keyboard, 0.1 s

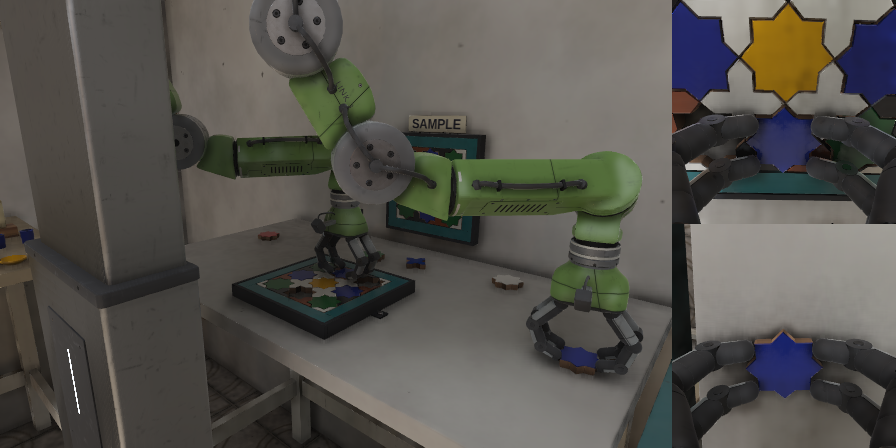R 346 355 570, 0 100 0, -84 0 54, 41, tips 18 -29 130, 18 29 130, -18 28 130, -18 -29 130. L 17 338 874, 0 100 0, -72 0 69, 37, tips 18 27 131, 18 -27 130, -18 -26 131, -18 26 130. Base. Camera 362, 0 25 97, 100 1 0

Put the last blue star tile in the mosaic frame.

R> x4 index 0 1 0 middle 0 1 0 L> r1 w1 z3 thumb 0 1 0 index 0 -1 0 middle 0 -1 0 ring 0 1 0
